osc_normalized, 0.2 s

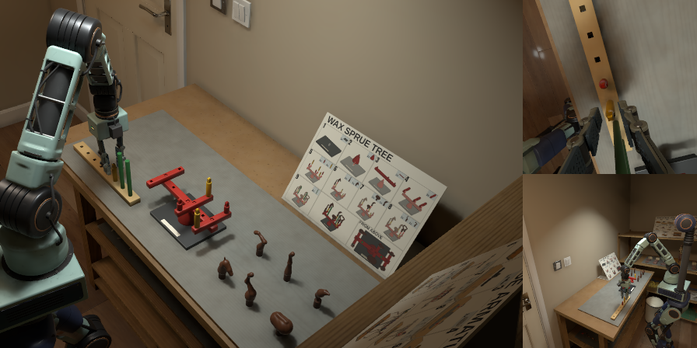R 328 358 91, 1 0 -100, 99 16 1, 30. Base. Camera -68 -945 1164, 45 63 -63, 85 -53 8

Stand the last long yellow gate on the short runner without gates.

[0.000, 0.002, -0.080, 0.000, 0.000, 0.000, 0.57, 0.000, 0.000, 0.000]
